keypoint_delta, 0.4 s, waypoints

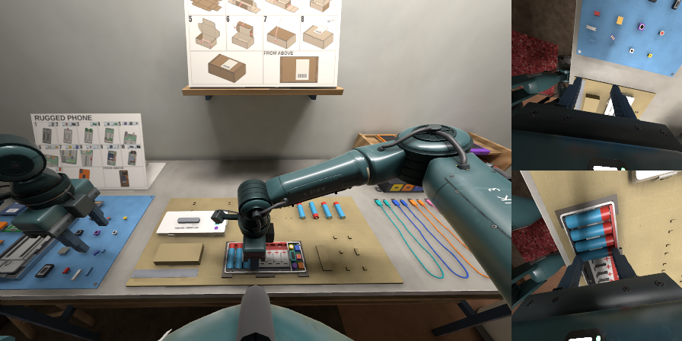R -4 453 225, 0 100 0, -1 0 100, 53. L -376 354 221, 0 100 0, -1 0 100, 53. Base. Head 0 38. Camera 494, 0 61 79, 100 0 0

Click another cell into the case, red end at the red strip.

R500507501500500500500500500 L500501502499500499499500499 B500500500 E501500
